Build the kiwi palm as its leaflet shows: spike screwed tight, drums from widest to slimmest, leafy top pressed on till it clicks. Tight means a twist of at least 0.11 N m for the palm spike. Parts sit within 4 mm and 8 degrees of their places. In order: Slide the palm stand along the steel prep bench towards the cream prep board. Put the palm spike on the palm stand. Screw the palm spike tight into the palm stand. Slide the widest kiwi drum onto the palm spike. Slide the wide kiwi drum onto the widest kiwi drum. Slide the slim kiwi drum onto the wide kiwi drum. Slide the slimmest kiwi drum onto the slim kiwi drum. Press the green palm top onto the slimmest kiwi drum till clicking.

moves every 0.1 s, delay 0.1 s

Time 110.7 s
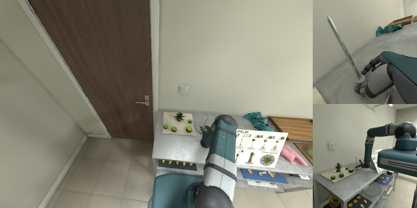C544 R616723399483549586598500519020t514522624i518571626m507544564e589613333

Rm500500506
R500499500496498498500i498500500m500500506
R500498501489495495500
R501496503481492491500
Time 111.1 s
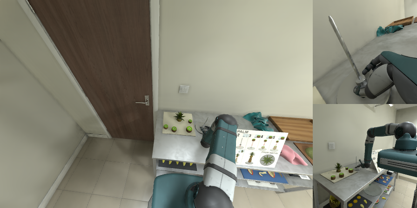C544 R616723399483552584598499520022t515520624i516572626m507544573e589613333

R501495504476488489500
R500495505472484488500
R500496505472482489500
R500496505473481490500
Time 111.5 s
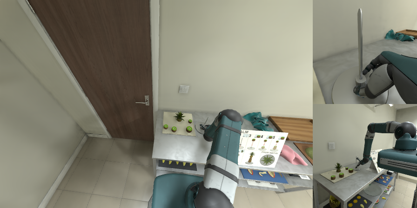C544 R617722400481576562593494536023t515520624i515573626m507544574e588602332

R500497505476481492500
R500497504482485494500
hold
hold
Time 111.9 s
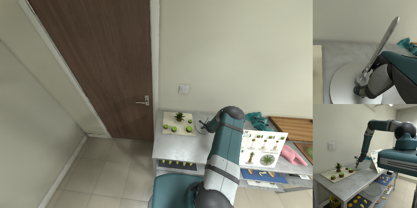C544 R617722400480594528580499559023t515521624i515573626m507544574e587595331

hold
R499501501500500500500
Rt500505500i500494500
hold
Rt500505500i500494500
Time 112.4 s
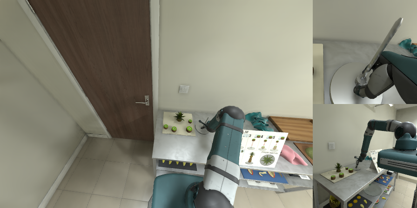C544 R616722400480595526579500561021t515522624i515571626m507544574e586595331

Rt500504500i500494500
Rt499501500i500494500
Rt500501500i500497499
Rt501514496i502486495m500500499
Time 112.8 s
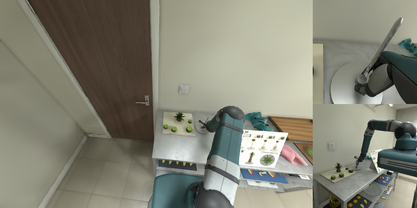C544 R616722401480594526579500561014t515525625i515565626m507544574e586595331

Rt503527491i505474489m500500497
Rt503534486i506467484
R500500499503503501500m500500497
R500500499507506502500t504532487m500500497
R500500497511509504500m500500497
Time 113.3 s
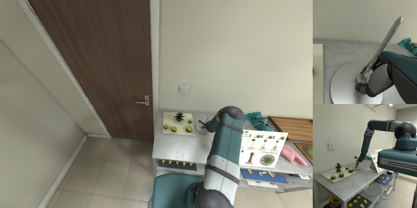C544 R616722400480594528580499560010t514528624i518563625m507544571e587595331

R501501496513511505500m500500497
R501502496514511505500
R501502496515511505500t508532487m500500497
R501502496515511505500
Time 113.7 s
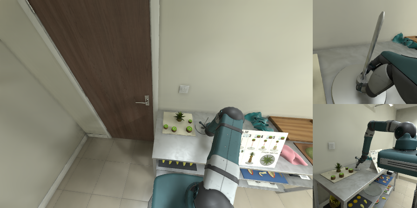C544 R616722400479588543587496549010t513528624i517563625m507544567e587598332

R501502496515510506500m500500497
R501502496515510506500
R501502496516509506500
R501503496516509506500t509531487m500501499
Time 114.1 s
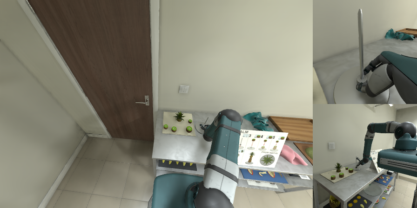C544 R616722400480573565594495534010t513529624i517564626m507544564e588603332

R501503496516508507500
R501503496515507507500
R502503496514506506500
hold
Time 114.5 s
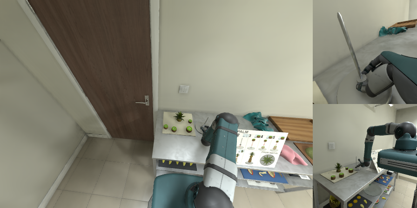C544 R616723400482555581597499522010t514529623i517565626m507545563e588610333

R502500496503502501500
hold
hold
Rt503516495i501482494
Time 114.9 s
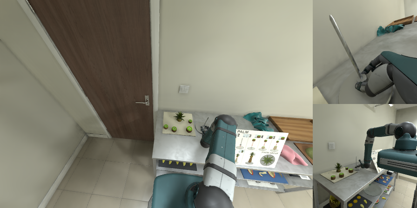C544 R616723400483549586598500519010t517529624i517564626m507545563e589614333

Rt499500500i500500501
Rt500498500i500502500
Rt501497500i501504500
Rt500494500i500507499m500499503
R500500500500500500500t499493500i499507499m500499507
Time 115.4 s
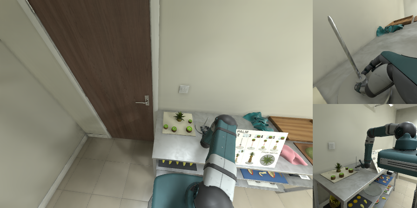C544 R616723399483549586598500519015t516526624i517567626m507545563e589613333

Rt499496500i499504499m500498507
R500500500i499501500m500500506
R500499501496499498500m500500505
R501498501489496495500
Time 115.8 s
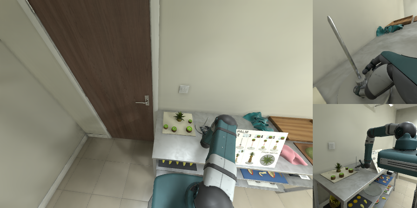C544 R616723399483549586598500519023t516520624i516573625m507543570e589613333

R501497503481492491500
R501496504475488489500
R500495505472484488500
R500495505472482489500
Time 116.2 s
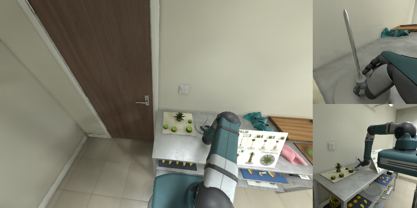C544 R617723400482569570595495530023t516520624i516573625m507543574e589605333

R500496505473481490500
R500497505476481492500
R500497504482485494500
hold
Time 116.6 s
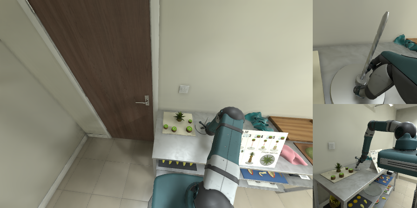C544 R616722400480592534583497555023t516520624i516573625m507543574e587596331

hold
R500500500500500500500
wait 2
R500500501
Rt499504501i499495500
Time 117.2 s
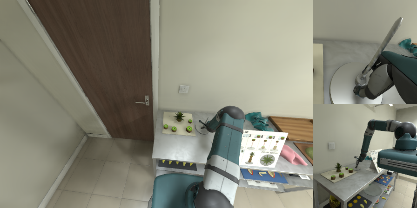C544 R616722400480595526579500561023t516520624i516573625m507543574e587595331

hold
Rt500504500i500495500
Rt500506500i500494500
Ri500494500
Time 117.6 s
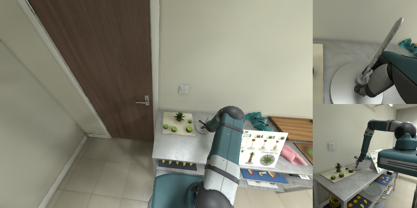C544 R616722401480595526579500561017t515524625i515569626m507543574e586595331

Rt500500499i500494500
Rt500507498i501493498
Rt502521494i503481493m500500498
Rt504534488i506470487m500500497
Rt504537485i507467484m500500497
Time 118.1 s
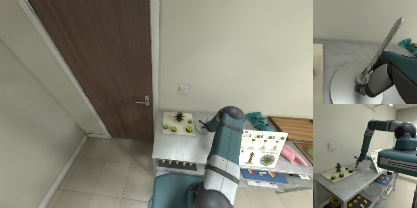C544 R616722401480594526579500561012t515526624i515563625m507543573e586595331

R500500500502501501500m500500497
R500500499505504502500m500500497
R500500498509508503500m500500497
R500501498512510504500m500500497
